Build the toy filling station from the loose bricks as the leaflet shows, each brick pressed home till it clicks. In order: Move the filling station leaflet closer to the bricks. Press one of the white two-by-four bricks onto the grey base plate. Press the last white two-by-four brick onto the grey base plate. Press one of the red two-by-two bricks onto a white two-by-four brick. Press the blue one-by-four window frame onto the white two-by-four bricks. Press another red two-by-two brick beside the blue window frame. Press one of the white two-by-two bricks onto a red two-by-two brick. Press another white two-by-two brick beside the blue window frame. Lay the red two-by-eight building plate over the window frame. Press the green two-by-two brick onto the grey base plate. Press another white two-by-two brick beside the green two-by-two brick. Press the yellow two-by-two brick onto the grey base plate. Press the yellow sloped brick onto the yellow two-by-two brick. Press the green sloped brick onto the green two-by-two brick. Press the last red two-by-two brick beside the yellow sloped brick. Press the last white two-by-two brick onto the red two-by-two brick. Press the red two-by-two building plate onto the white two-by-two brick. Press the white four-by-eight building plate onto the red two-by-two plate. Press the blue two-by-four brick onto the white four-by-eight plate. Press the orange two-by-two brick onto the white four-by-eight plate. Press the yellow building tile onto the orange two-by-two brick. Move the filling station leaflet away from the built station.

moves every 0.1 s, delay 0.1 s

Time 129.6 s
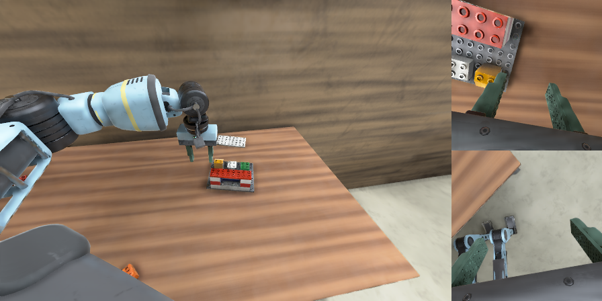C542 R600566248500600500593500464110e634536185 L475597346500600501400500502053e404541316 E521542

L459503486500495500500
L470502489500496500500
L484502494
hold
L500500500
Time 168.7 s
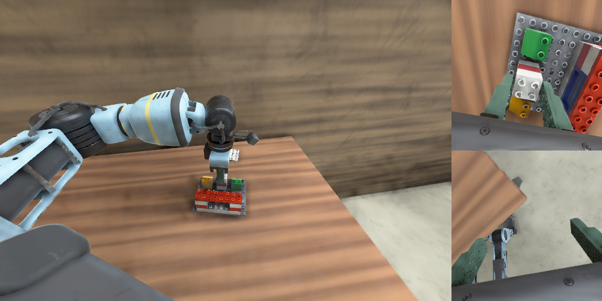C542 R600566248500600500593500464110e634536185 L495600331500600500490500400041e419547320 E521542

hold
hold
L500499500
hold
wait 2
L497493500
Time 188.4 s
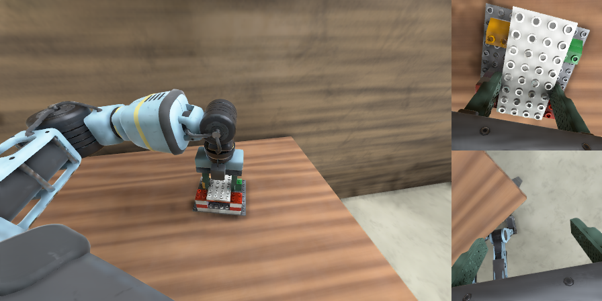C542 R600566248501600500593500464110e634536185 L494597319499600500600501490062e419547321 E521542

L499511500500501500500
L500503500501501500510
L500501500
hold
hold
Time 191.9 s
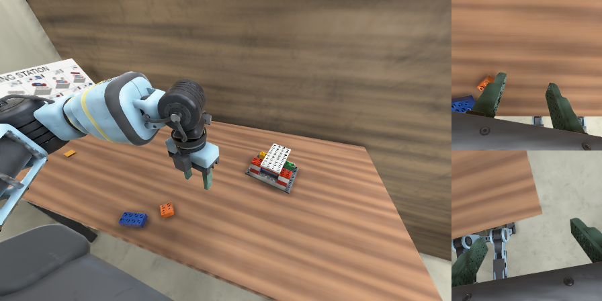C542 R600566248501600500593500464110e633536184 L480586316500600501586500449053e405542319 E521542

B493492517
hold
hold
hold
hold
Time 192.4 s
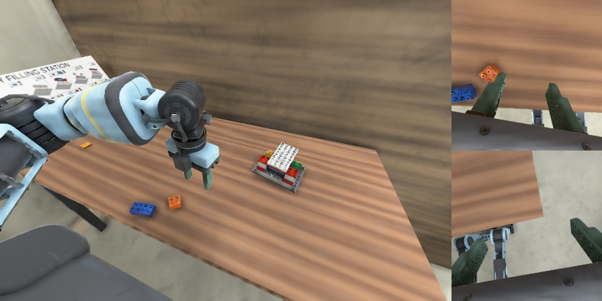C542 R600566248501600500593500464110e634536184 L480586316500600500586500449053e404542316 E521542

hold
L490503498500508500500
L478507497500517500500
L468511496500523500500
L464513495500527500500
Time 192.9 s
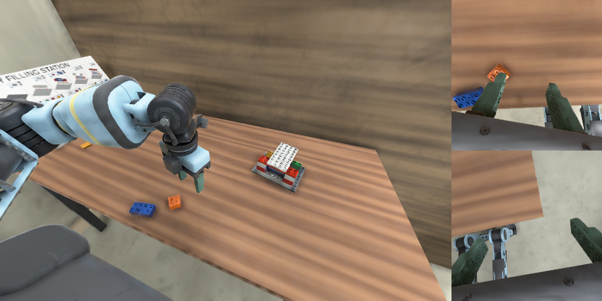C542 R600566248500600500593500464110e634536185 L474588315500600501576500435053e399543314 E521542

L462514494499530500500
L462513494499530500500
L461513494500530500500
L461513493500530500500
L462514494500530500500
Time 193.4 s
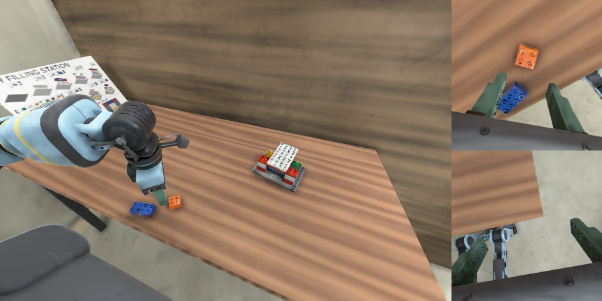C542 R600566248500600500593500464110e634536185 L453595312500600500531500405053e380546302 E521542

L464515494500530500500
L470516495500525501500
L478514496499518501500
L488509498500510500500
L496503500500504500500
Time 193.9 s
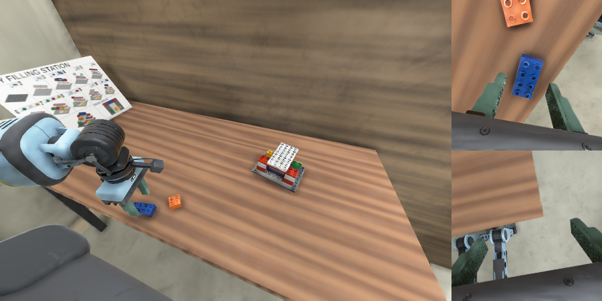C542 R600566248500600500593500464110e634536185 L438603309500600500488500401053e366546286 E521542

hold
hold
L500500500
hold
L500504500500500500491
L500510500
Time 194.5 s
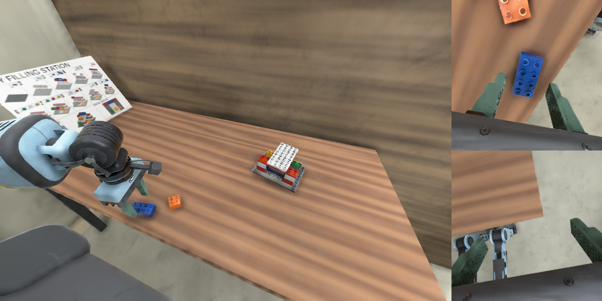C542 R600566248501600500593500464110e634536185 L437603309500600500486500401053e365545285 E521542

L499515500
L499517500500501500500
L499514500
hold
hold
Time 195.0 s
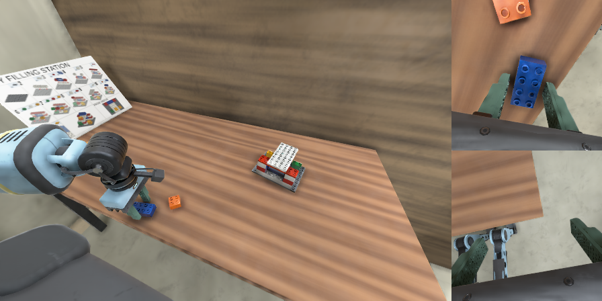C542 R600566248501600500593500464110e634536185 L437610309500600500485500401044e365547285 E521542

hold
L501500500500500500460
L500500500500500500460
L500500500500500500464
hold
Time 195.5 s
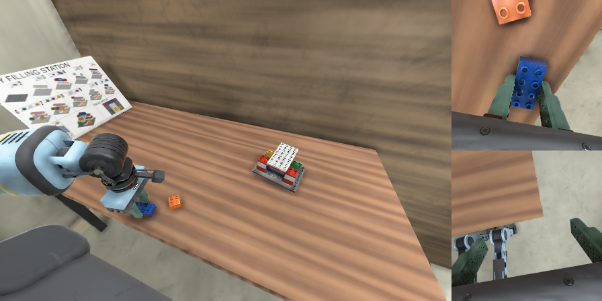C542 R600566248501600500593500464110e634536185 L437610309500600500485500401030e365547285 E521542

hold
hold
L503490501
L509479502500501500500
L524476507500504500500e518496524
L539479511500506500500
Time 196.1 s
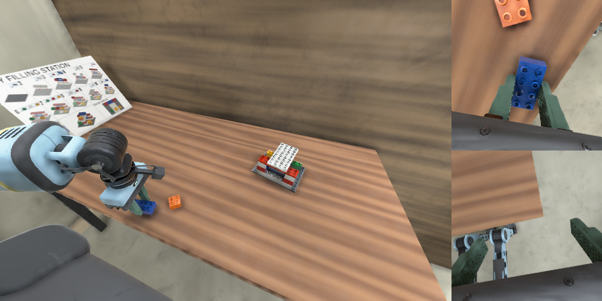C542 R600566248501600500593500464110e634536185 L439606310500600500485500401030e366547287 E521542

L548484514500506500500
L550488514500506500500
L550490514500506500500
L550490514500507500500
L550491514500507500500e550497528
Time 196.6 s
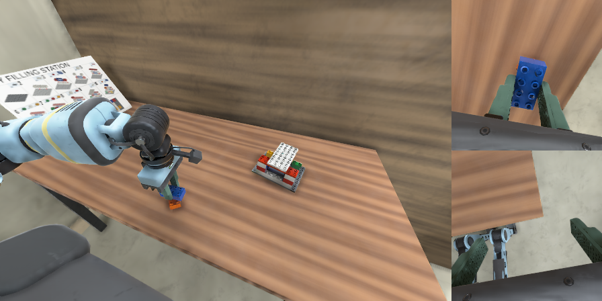C542 R600565248501600500593499464110e634536185 L463597317500600500474500403030e387547307 E521542

L550491515500507500500e548495523
L551491515500507499500e550496519
L551491514501506499500e548496515
L551491514501506499500
L550491514500507500500
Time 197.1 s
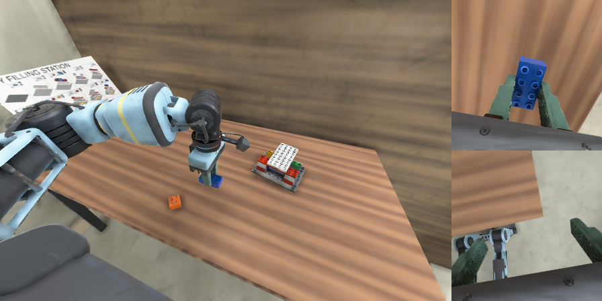C542 R600566248501600500593499464110e634536185 L490593325500600500462500407030e414546319 E521542

L549491515500507500500
L550491515501506499500
L550491514501506499500
L551491514500507499500
L551492514500507499500
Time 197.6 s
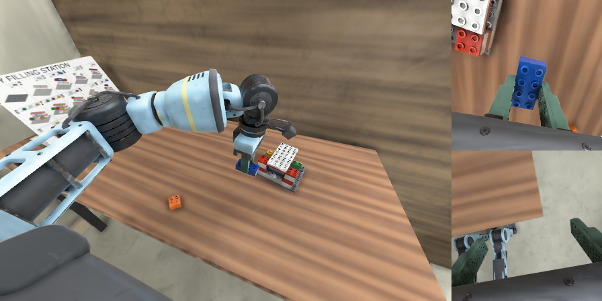C542 R600566248501600500593499464110e634536185 L517588332500600500451500413030e442543321 E521542

L549494514501506499500
L539498512501505500500
L529501509501504500500
L515502506
hold
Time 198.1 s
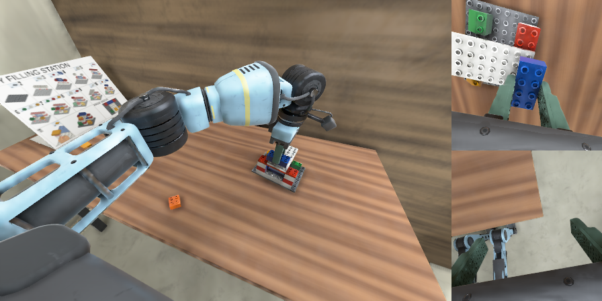C542 R600566248501600500593499464110e634536185 L540586339499600500442499418030e468539314 E521542

L499501501
hold
hold
L500500500
L500500501
hold
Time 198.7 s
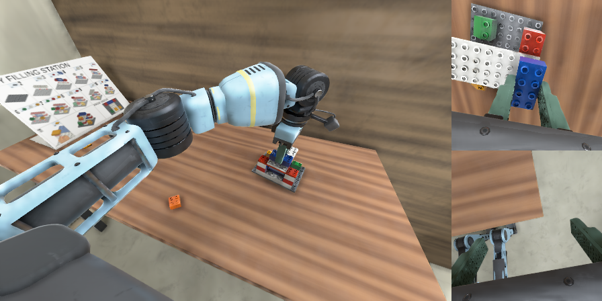C542 R600566248501600500593500464110e634536185 L541586339500600500442500419030e469539314 E521542

hold
hold
L500507502
L500513503
L500513502
L500507501
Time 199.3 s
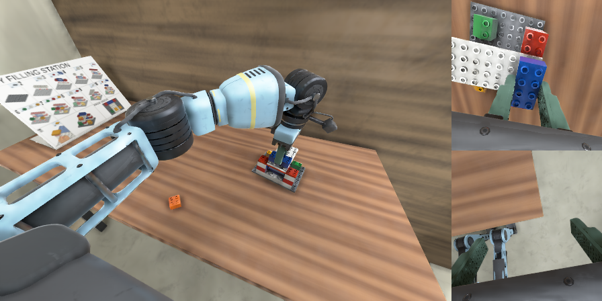C542 R600566248501600500593500464110e634536185 L541589340499600500442500419030e470541313 E521542

hold
hold
hold
L500506500
L499511500
L499514500499500501500
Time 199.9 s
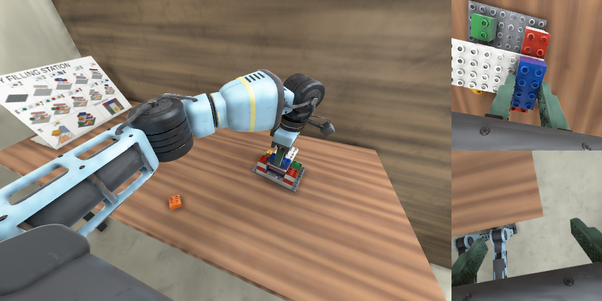C542 R600566248501600500593500464110e634536185 L541591341500600501442501419030e470542314 E521542

L499517500
L499519500
L498521499
hold
L499518499498500502500
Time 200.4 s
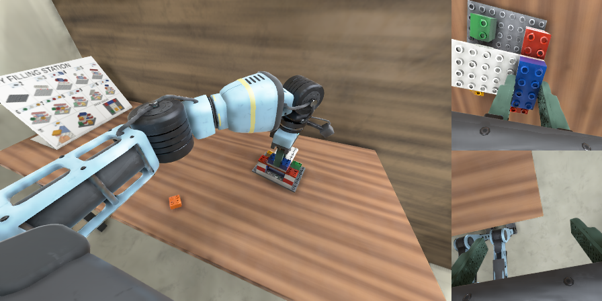C542 R600566248501600500593500464110e634536185 L541592341500600501442501419030e470542314 E521542

hold
hold
L499510500499500501500
L500502500500500500511
L500501500
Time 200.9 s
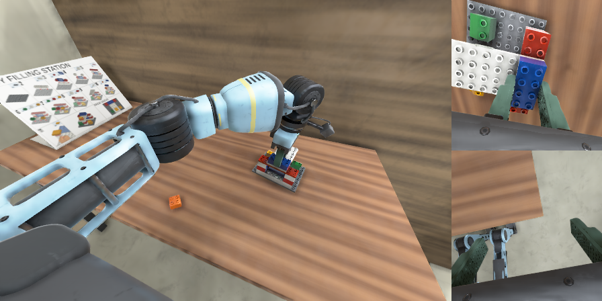C542 R600566248501600500593500464110e634536185 L541591341499600501442500419030e470542314 E521542

hold
hold
hold
hold
L499491499
L494483498500501500512
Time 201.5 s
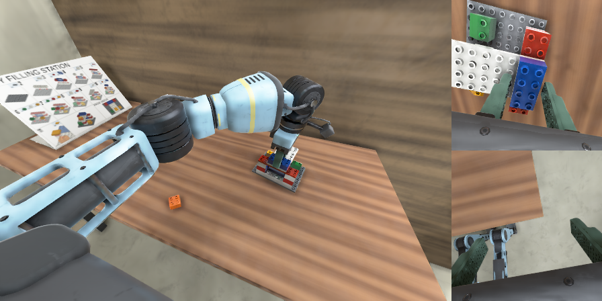C542 R600566248501600500593500464110e634536185 L541592340500600501442500419041e469542313 E521542

L479482494500503500500
L464487490500506500500
L454493487500508500500
L450497485499510500500
L449500484499510500500
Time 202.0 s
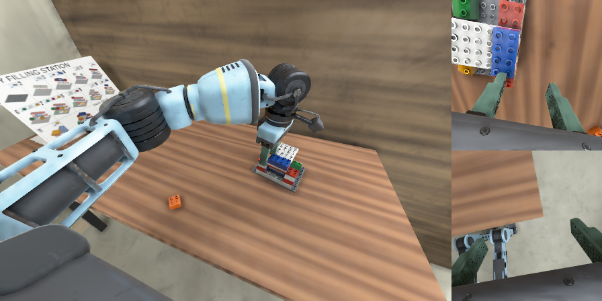C542 R600566248500600500593500464110e634536185 L528584336500600501436501423053e454540319 E521542

L449500485499510500500
L449501485499510500500
L449501484499510501500e447500497
L448501484500510501500
L448500484500510500500
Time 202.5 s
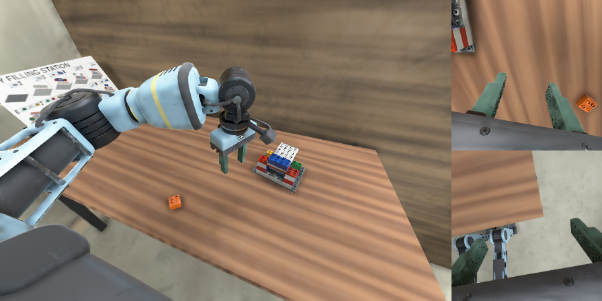C542 R600566248500600500593500464110e634536185 L501585328500600501423501436053e425542321 E521542

L448501484499510500500
L449502485499510501500
L451507485499510501500
L453515485499510500500
L460527488499510500500
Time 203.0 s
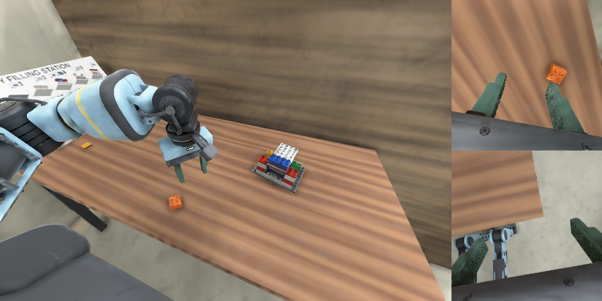C542 R600566248500600500593500464110e634536185 L473586320500600501412500452053e398543314 E521542

L469537492500509501500
L482537495500507501500
L492530497500505500500
L498517499500503500500
hold
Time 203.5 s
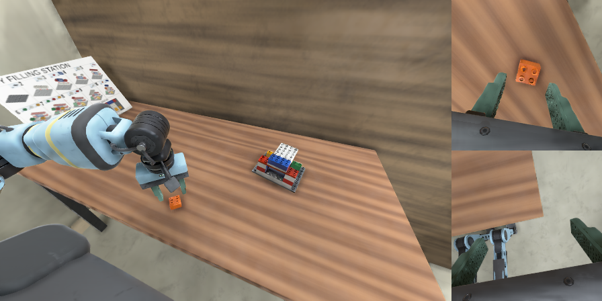C542 R600566248500600500593500464110e634536185 L460602315500600500406500465053e384550305 E521542

hold
hold
L500507500500500500491e501498501
L500514500
L500517501500501500500
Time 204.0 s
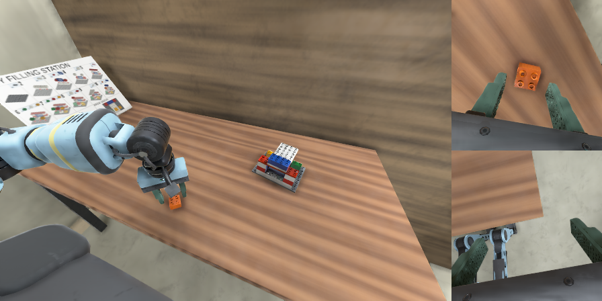C542 R600566248500600500593500464110e634535185 L459605315500600500406500467046e384549304 E521542

L500515501
L500510499
hold
hold
L500500500500500500460
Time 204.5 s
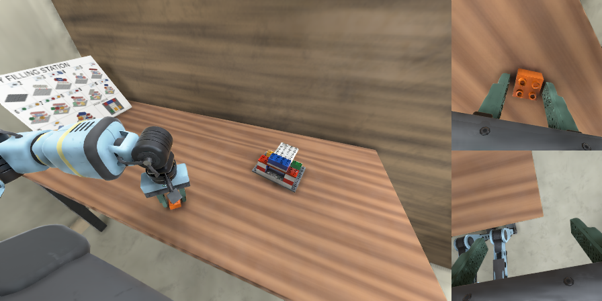C542 R600565248501600500593500464110e634536185 L459610315500600500405500467044e384551304 E521542

L500500500500500500460
L500500500500500500465
hold
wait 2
L505494500
L513487500500499500500
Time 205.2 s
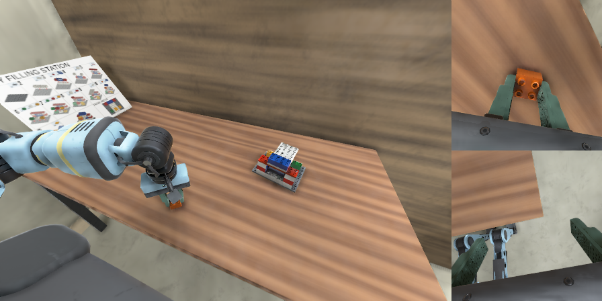C542 R600565248501600500593500464110e634536185 L460610315500600500405500467030e384551304 E521542

L529485500500495500500
L545487499500491500500
L554488498500489500500
L556489498500488500500
L556489498500488500500e557497519
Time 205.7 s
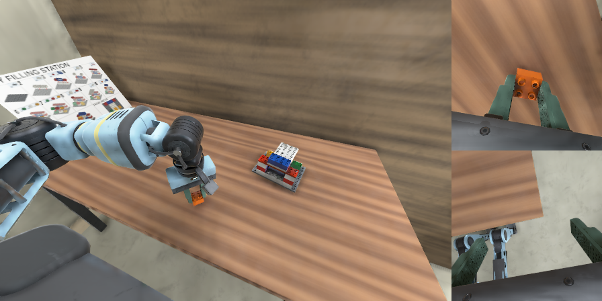C542 R600565248501600500593499464110e634536185 L480603315500600500411500455030e401552314 E521542

L554490498500489500500e554496514
L546492498500491499500e546495509
L534494498501493499500e534497505
L519496499
L506498500500499500500
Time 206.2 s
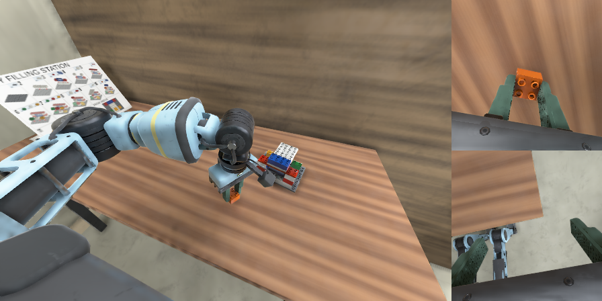C542 R600566248501600500593500464110e634536185 L504598314500600500420500440030e427550321 E521542

hold
hold
hold
hold
B504501500
B514504500
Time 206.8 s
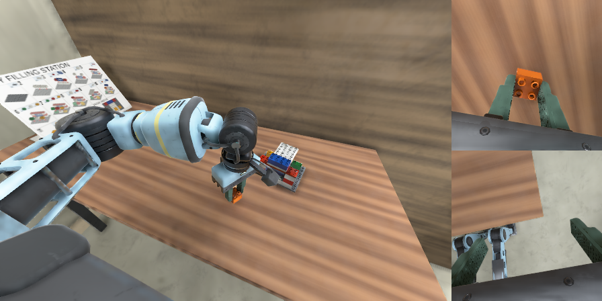C542 R600565248501600500593500464110e634536185 L504598314500600500420500440030e428550321 E521542

B528508500
B541512500
B551515500
B556517499
B556516499
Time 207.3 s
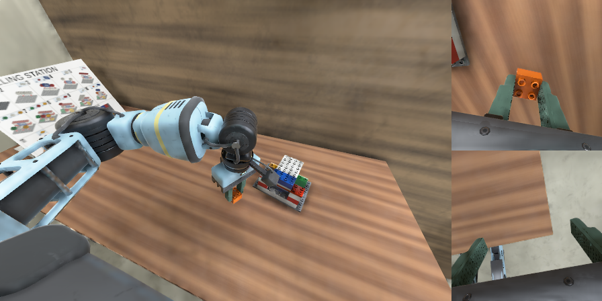C542 R600565248501600500593500464110e634536182 L504598314500600500420500440030e428550318 E521542

B551515500
B542512500
B530509500
B516504500
hold
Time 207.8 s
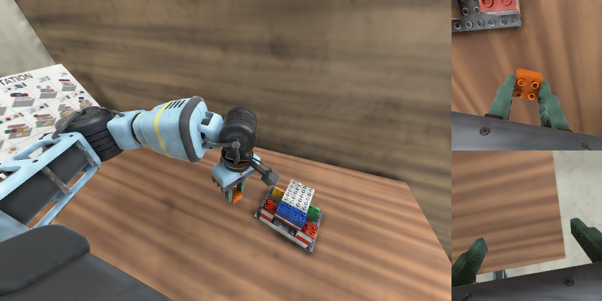C542 R600565248500600500593499464110e634535183 L504598314500600500420500440030e428550319 E521542

hold
hold
hold
hold
hold
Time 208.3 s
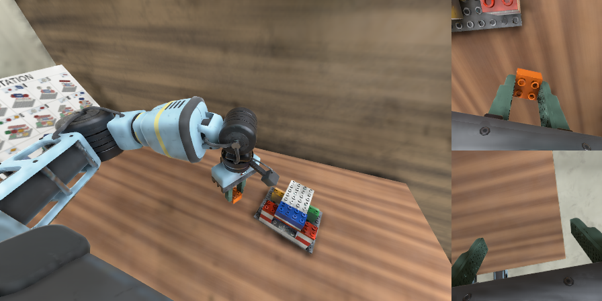C542 R600565248501600500593500464110e634536185 L504598314500600500420500440030e428550321 E521542

hold
L508491500500498500500
L518482499500495500500
L533479499500492500500
L545482499500491500500
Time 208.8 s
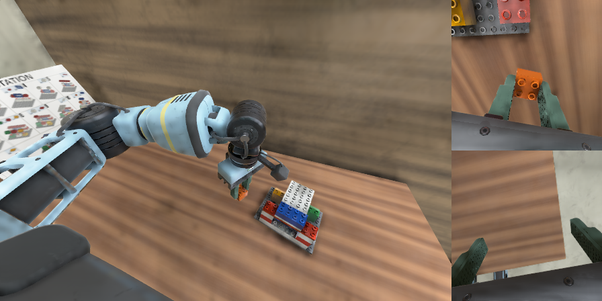C542 R600565248501600500593500464110e634536185 L509593314500600500423500436030e432548321 E521542

L552484498500490500500
L553487498501490500500
L553489498501490500500
L551491498500490499500
L543496499500492499500
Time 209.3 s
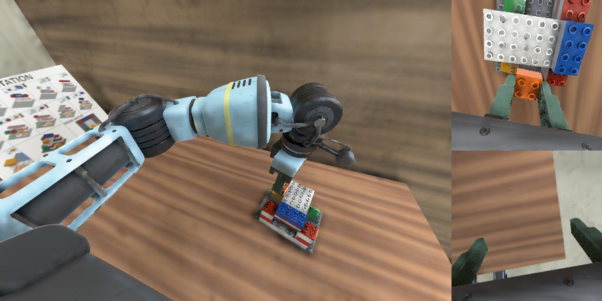C542 R600565248501600500593499464110e634536185 L537586313499600500436499423030e459543317 E521542

L532501499501494499500
L516502500
hold
L500500501
hold
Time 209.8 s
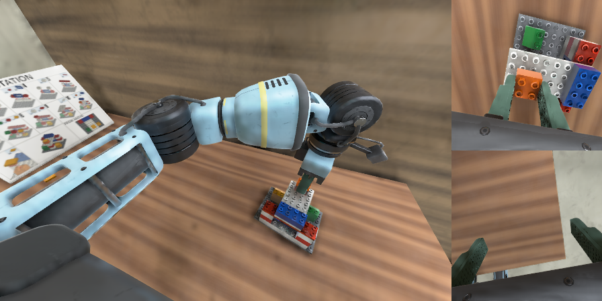C542 R600565248501600500593500464110e634536185 L548586313500600500442500419030e472541312 E521542

L500502500
L501507500500499500500
L501513500
L501512500
L500507500
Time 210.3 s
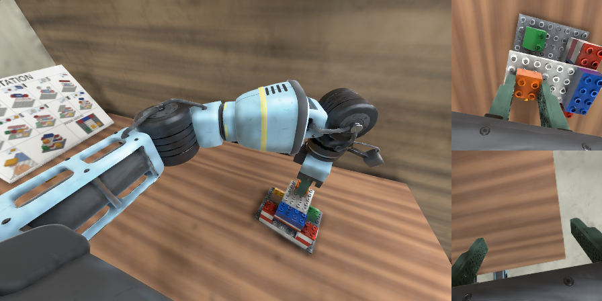C542 R600565248501600500593500464110e634536185 L548589313500600500442500418030e472543312 E521542

L500503500
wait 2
L500501500
L499500499
hold
L500502500
hold
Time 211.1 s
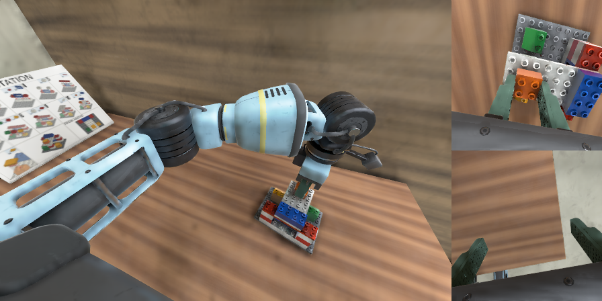C542 R600565248501600500593500464110e634536185 L548590312500600500442500418030e472543312 E521542

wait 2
L500506500
L500510500499500501500
L499513500
L499515500
L499514500
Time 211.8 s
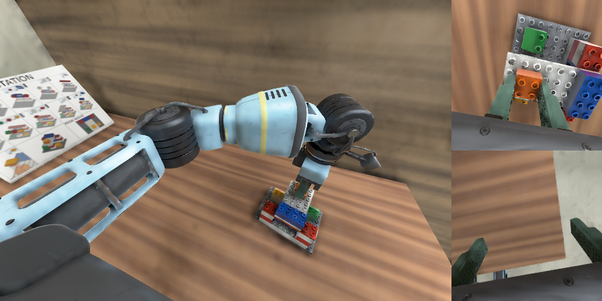C542 R600565248501600500593500464110e634536185 L549591313500600500442500418030e473544312 E521542

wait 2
L500508500
L500502500500501500511
L500501500
L500500500500500500500
L500499500
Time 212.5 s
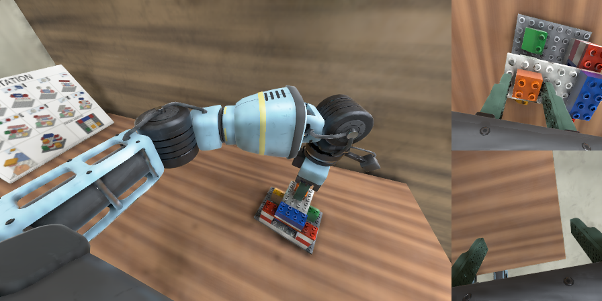C542 R600565248500600500593500464110e634536185 L548591312500600500442500419041e472544312 E521542

hold
hold
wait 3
L500500499
hold
hold
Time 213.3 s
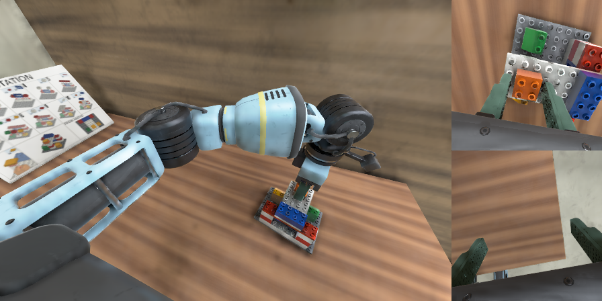C542 R600565248501600500593500464110e634536185 L548591312500600500442500419041e472544312 E521542

hold
L497491500
L492483501500500500512
L476484503
L459491506
L449498508500499500500
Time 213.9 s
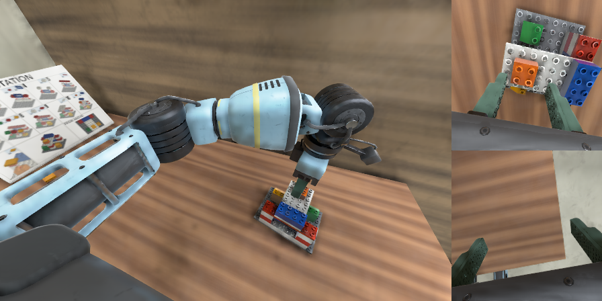C542 R600565248500600500593500464110e634536185 L544586313500600500442500419053e468542314 E521542

L446502508
L445505507
L444505507
L444505508499499501500
L444505508
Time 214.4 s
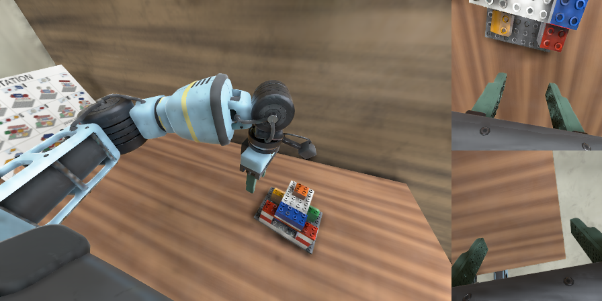C542 R600565248500600500593500464110e634536185 L515587317501600501443501418053e440545321 E521542

L444505508e444501495
L445505508500499500500
L444505508
L445505507
L445504507
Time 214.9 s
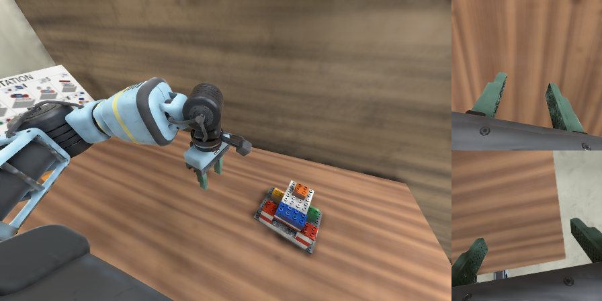C542 R600566248500600500593500464110e634536185 L485590321501600500444501417053e409546318 E521542

L445505507
L444505508500499500500
L445505508
L445505508
L446504508500499501500
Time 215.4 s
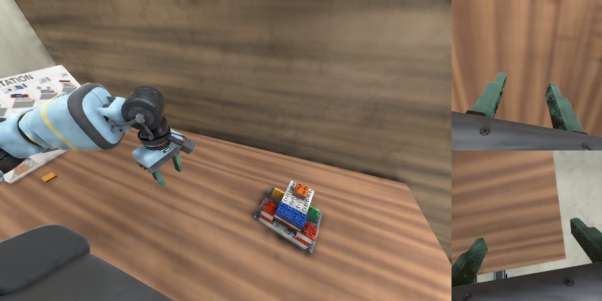C542 R600566248500600500593500464110e634536185 L455592325501600501445501417053e382547303 E521542

L445504507
L445505507500499500500
L445505507
L445505508
L444505508500499500500
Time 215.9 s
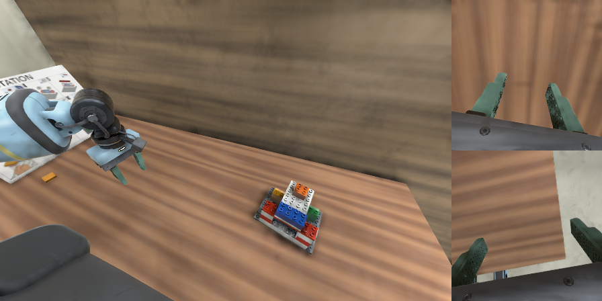C542 R600566248500600500593500464110e634536185 L426594329500600501446501416053e364544284 E521542

L445505508
L445504507
L445505507e490496477
L445505508500499500500e492499481
L445504508e494500484
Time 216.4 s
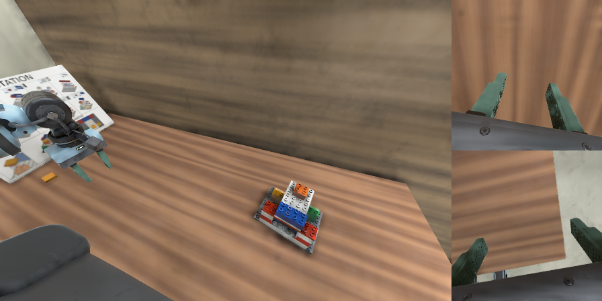C542 R600565248500600500593500464110e634536185 L396597333500600500446500416053e356540268 E521542

L445504507
L445505507
L445505507500499501500
L445505508
L445506508501499500500
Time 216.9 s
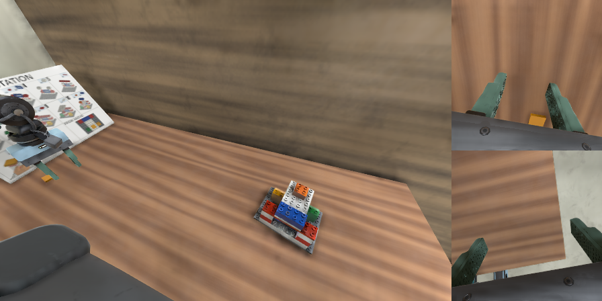C542 R600565248501600500593500464110e634536185 L366599337500600500447500415053e354539262 E521542

L448507507
L457509506
L470510505
L485507503
L495503501
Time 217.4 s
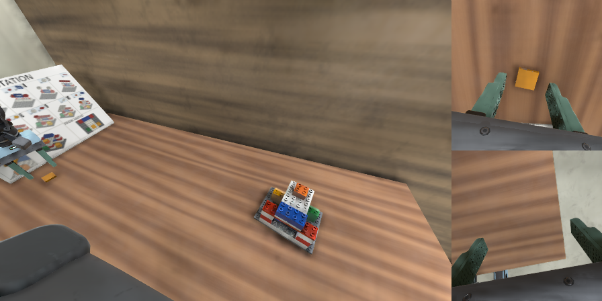C542 R600565248501600500593500464110e634536185 L342603340501600500448501415053e355540265 E521542

L500500500
hold
hold
hold
L501507500500500500491
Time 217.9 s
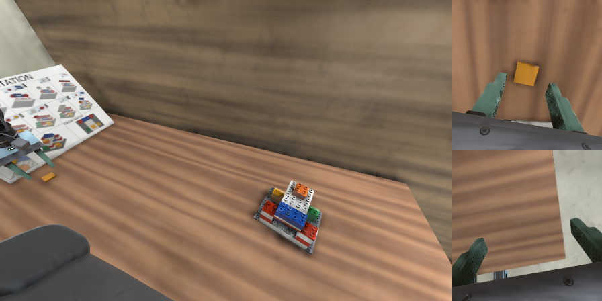C542 R600565248501600500593500464110e634536185 L340604340500600500448500415053e355540265 E521542

L501514501
L501518501
L501516501
L500510500
hold
